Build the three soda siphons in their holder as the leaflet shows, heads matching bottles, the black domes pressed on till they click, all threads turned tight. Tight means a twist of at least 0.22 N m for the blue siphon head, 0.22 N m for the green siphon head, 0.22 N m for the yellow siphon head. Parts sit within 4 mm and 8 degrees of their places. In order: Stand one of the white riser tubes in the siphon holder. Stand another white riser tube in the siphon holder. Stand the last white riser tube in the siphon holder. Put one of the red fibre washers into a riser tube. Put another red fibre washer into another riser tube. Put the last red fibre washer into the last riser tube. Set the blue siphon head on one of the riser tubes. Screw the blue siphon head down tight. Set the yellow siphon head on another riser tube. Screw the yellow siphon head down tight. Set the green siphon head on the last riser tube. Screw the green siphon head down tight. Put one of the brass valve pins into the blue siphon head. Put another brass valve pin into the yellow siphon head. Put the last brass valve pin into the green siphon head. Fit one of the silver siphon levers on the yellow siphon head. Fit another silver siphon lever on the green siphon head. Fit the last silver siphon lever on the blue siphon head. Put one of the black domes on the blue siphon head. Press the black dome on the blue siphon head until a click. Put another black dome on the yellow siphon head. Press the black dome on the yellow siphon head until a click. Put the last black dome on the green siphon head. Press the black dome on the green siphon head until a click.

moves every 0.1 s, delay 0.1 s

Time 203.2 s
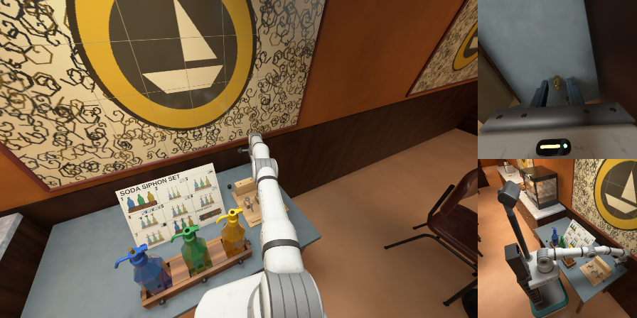C541 R523706461500600500483500598034e525621372

hold
R500500500500500500473
hold
hold
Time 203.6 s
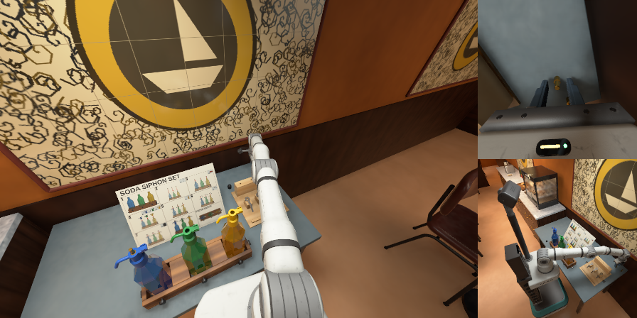C541 R523706462500600500483500598033e525622372

hold
hold
hold
hold
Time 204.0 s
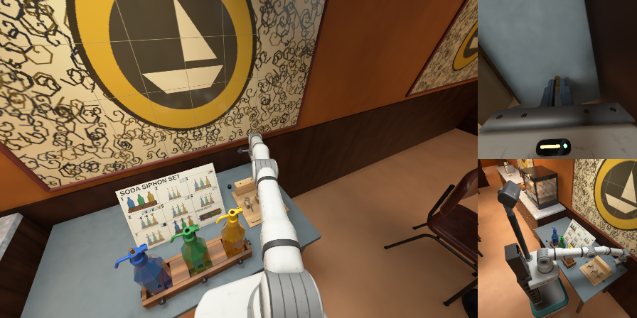C541 R523706462500600500483500598009e525622372

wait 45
R500493500
R500484499
R499473496
R498467490
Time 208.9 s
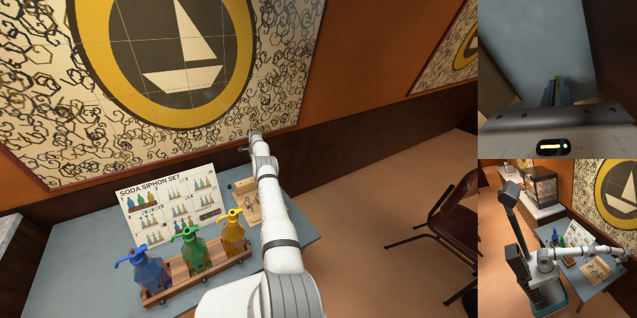C541 R523701461500600500483500598009e525619372

R495463481
R493462470
R492461463
R492461460
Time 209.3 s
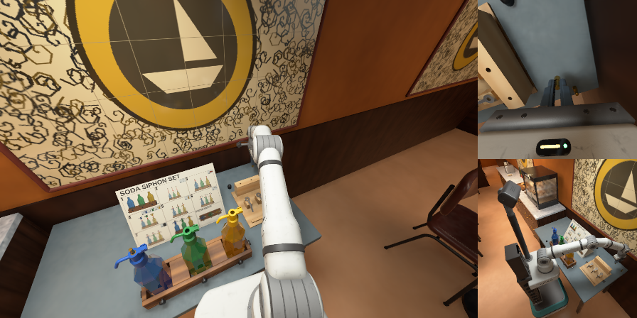C541 R521686452500600501483499598009e524592368

R491462460
R491462460
R491461459
R491461459
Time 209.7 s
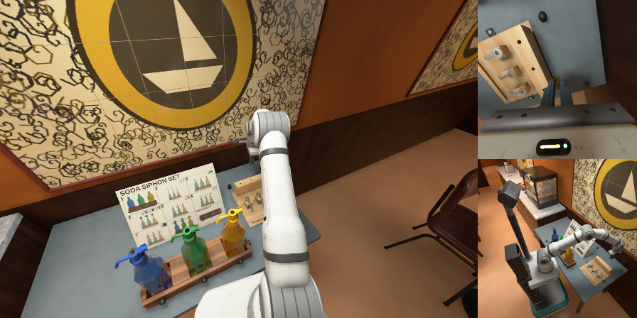C541 R517670435500600501483499599009e523566357

R491462460
R491462460
R491461460
R491461460
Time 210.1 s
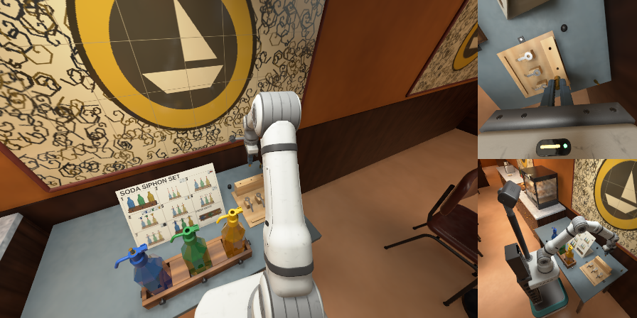C541 R514653418500600501483499599009e521547341

R491462461
R491462461
R491463459
R491465457
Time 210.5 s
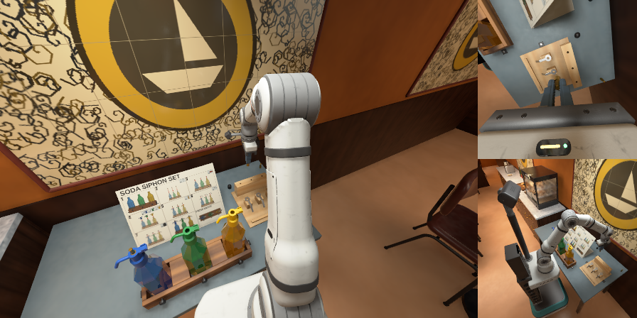C541 R510637402500600501483499599009e521533323

R490469454
R489473453
R488478450
R488483448
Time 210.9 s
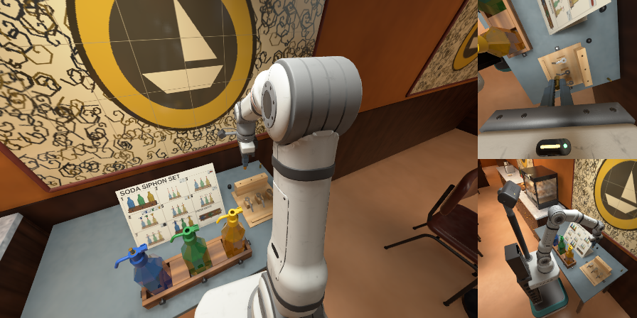C541 R506625382500600501483499599009e521524303

R488489447
R488493447
R488496446
R488499446
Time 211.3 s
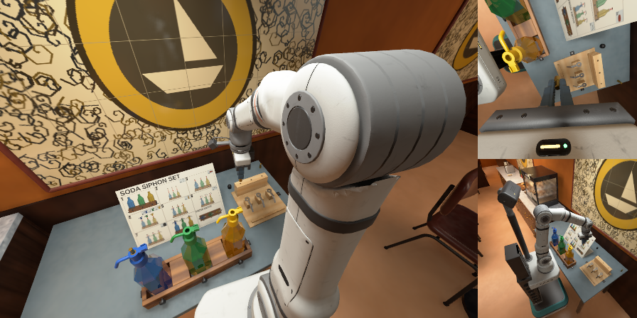C541 R501621360500600501483499599009e524519282

R488500450
R489500456499500501500
R491504465
R494508474
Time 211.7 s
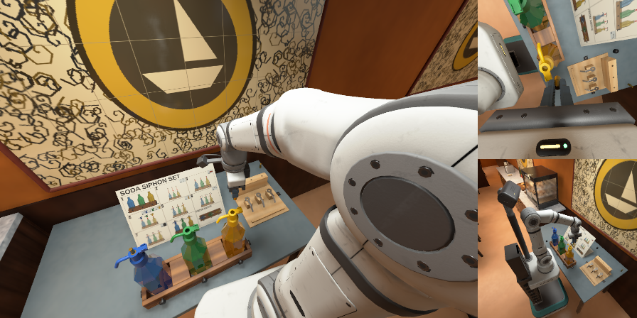C541 R497621340500600501483499599009e530519265

R496512485
R497514493
R499511498
hold
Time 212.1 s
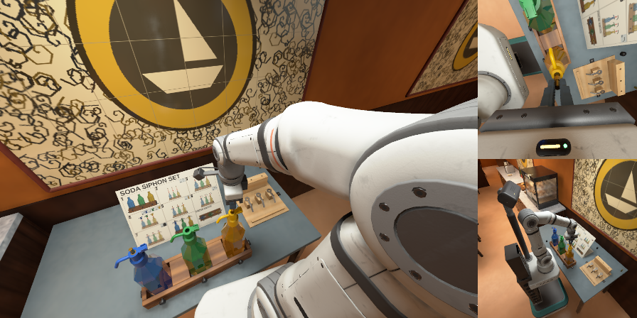C541 R495626334500600500483500599009e532519262

R500500500
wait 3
R500500500
hold
hold
R500501500
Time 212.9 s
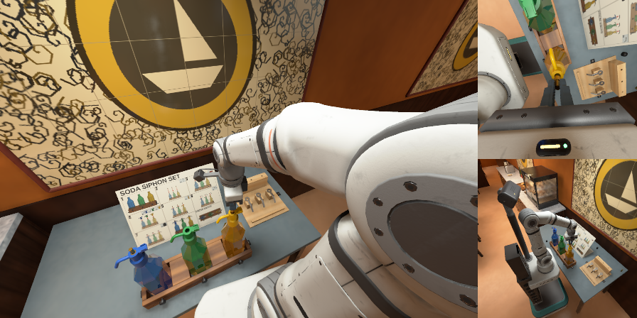C541 R495626334500600500483500599009e532519263

R499502500
R499503501
R500504500
R500505500
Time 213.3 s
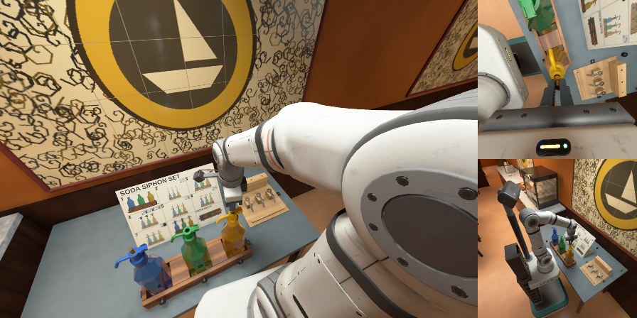C541 R495627334500600500483500599009e531519264

R500505500
R500505500
R500505500
R500505500
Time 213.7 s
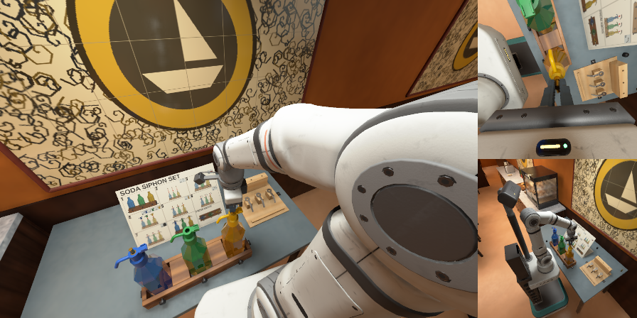C541 R495630334500600500483500599009e530519265

R500505500
R500505500
R500505500
R500505500
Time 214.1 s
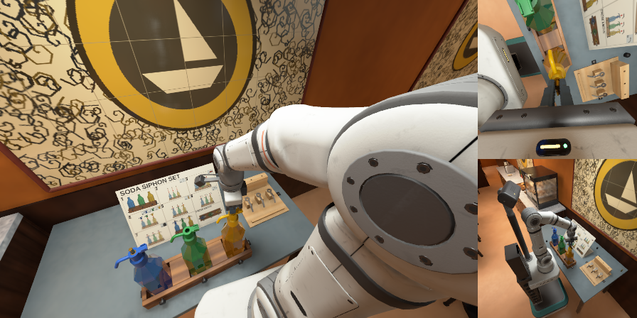C541 R495632334500600500483500599009e530519266

R500505500
R500504500
hold
hold
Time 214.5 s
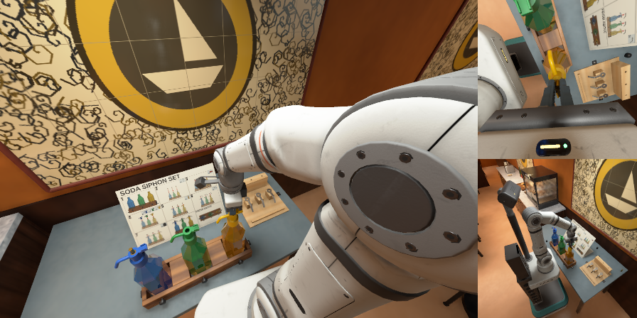C541 R495634334500600500483500599009e529518268

R500500500500500500515
hold
hold
hold
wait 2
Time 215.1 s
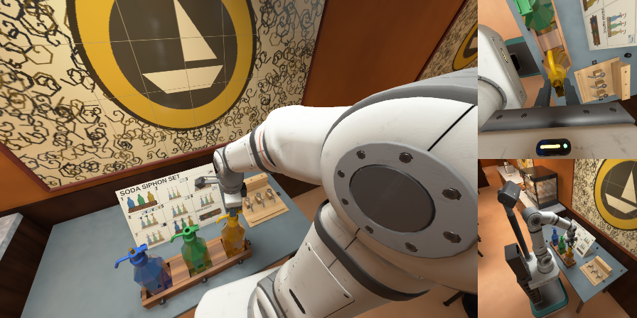C541 R495634334500600500483500599023e529518268

R500496500
R500489500
R501482502500500500510
R503477507500501500500
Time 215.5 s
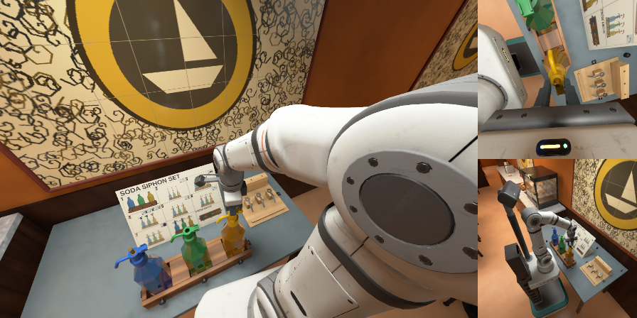C541 R495631334500600500483500599024e530519266

R506477517500503501500
R509482529500506501500
R512487540499508502500
R515489549500510502500
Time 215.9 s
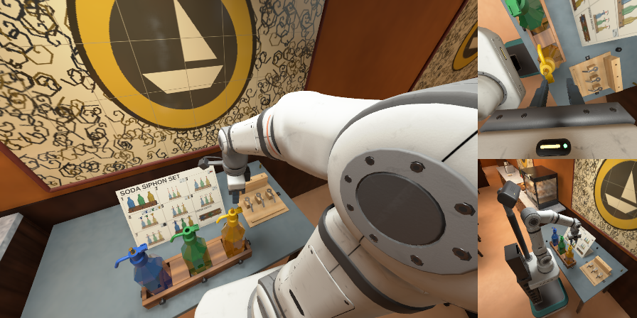C541 R498622343498600500489500599034e529519266

R517494552500511502500
R517502553500511503500
R516513553501511503500
R515522551501511502500
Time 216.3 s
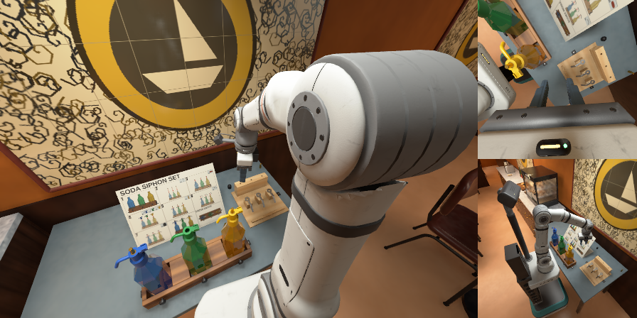C541 R504621365494600500504501600034e525519281

R514527547501511502500
R514529547501511502500
R514530547501511503500
R514531547501510503500
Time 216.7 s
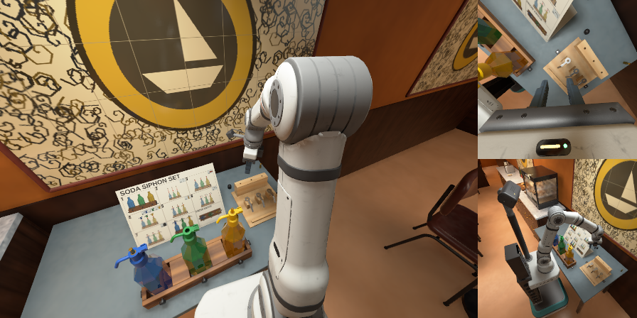C541 R510632385491600501520501598034e524523303

R514531546502510502500
R514530546502511502500
R514530546502511502500
R514531547502510502500
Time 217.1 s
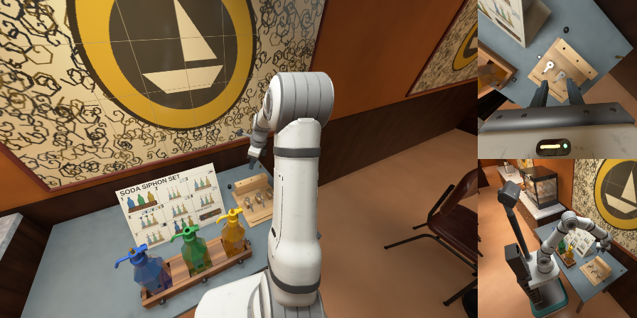C541 R516645404487599504535501594034e526533323

R514531547502510502500
R513530547502511503500
R513530546502511503500
R514530546502511502500
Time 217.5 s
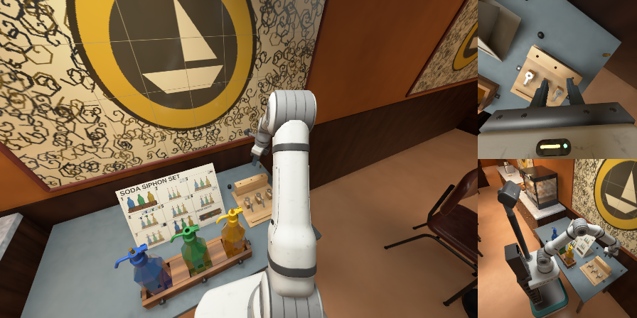C541 R522658424485598508549500587034e529546340

R514530547502511502500
R514530547502510502500
R514530547502510502500
R513530547503511502500
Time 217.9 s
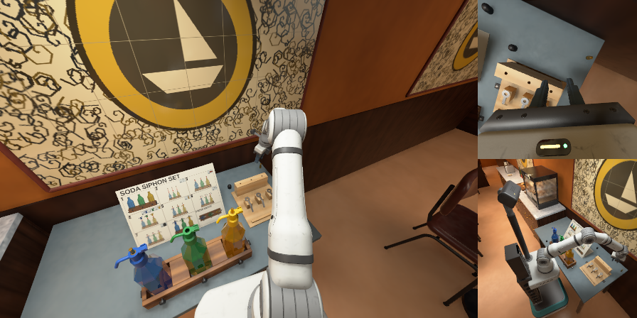C541 R529671444483598512562501579034e533563355

R513529546503511502500
R513529546503510501500
R511529540502509501500
R508529530502507501500
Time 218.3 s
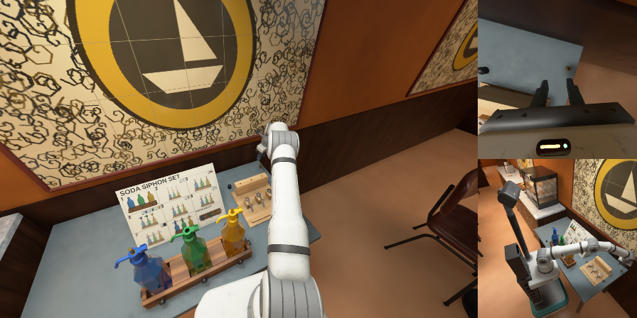C541 R534682461483597517572500570034e536587366

R505526519502505501500
R502522510
R500515504
R499508501
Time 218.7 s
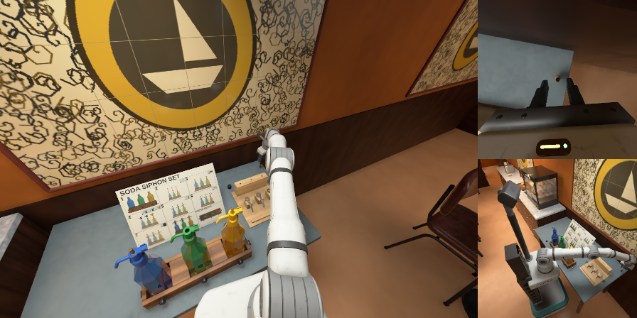C541 R536694470483597520577500564034e538607370

hold
hold
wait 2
R500504500
R500508500
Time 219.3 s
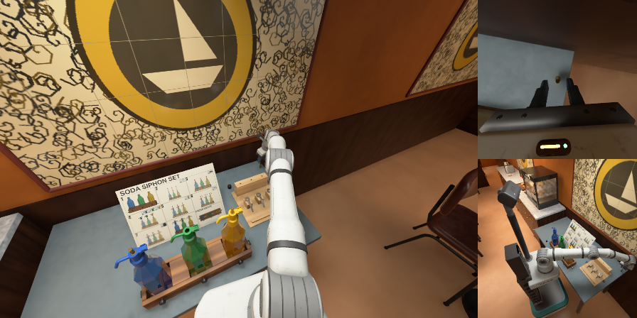C541 R536695470483597520577500564034e537609371

R500514500
R499517501
R499518500
R500514501
